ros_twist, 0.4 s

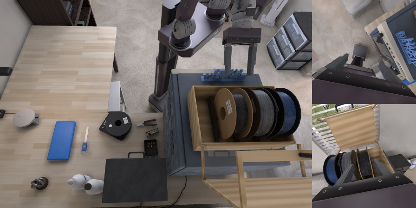R 465 -430 1616, 59 -59 -56, -71 -71 0, 71. L 341 -51 1540, 0 0 -100, 0 -100 0, 110. Camera 490 -910 2093, -28 34 -90, 72 69 4

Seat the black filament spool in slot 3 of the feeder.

right_twist: {linear: {x: -0.030, y: 0.032, z: 0.030}, angular: {x: 0.00, y: 0.00, z: 0.00}}
right_gripper: {position: 0.071}
left_twist: {linear: {x: -0.002, y: 0.001, z: 0.000}, angular: {x: 0.00, y: 0.00, z: 0.00}}
left_gripper: {position: 0.110}
